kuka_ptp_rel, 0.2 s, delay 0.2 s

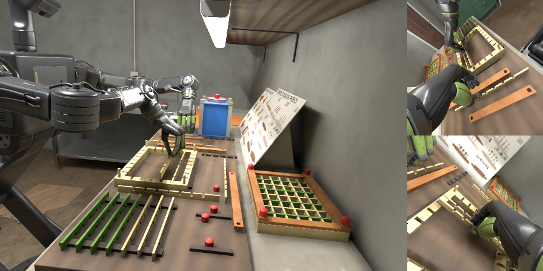R joints 84 16 -90 101 48 -81 79, 504 31 917, 1 -1 -100, 99 15 1, 0, tips 15 38 124, 21 54 126, 4 53 124, -13 50 122, -28 50 109. L joints 71 52 -63 81 110 -83 -64, 501 253 936, 0 0 -100, -1 100 0, 17, tips 15 -31 124, 21 -63 125, 4 -63 125, -13 -63 122, -28 -66 109. Torso joints 387. Base. Camera 658 -793 1232, -6 96 -28, 99 8 7

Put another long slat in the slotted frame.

R: PTP_REL {A1 0.00, A2 -0.78, A3 -0.23, A4 -0.71, A5 -0.41, A6 -0.49, A7 0.38}
R: GRIP(0.0)
R: SET_thumb({thumb_x -1.3, thumb_y 0.4, thumb_z -0.5})
L: GRIP(16.8)
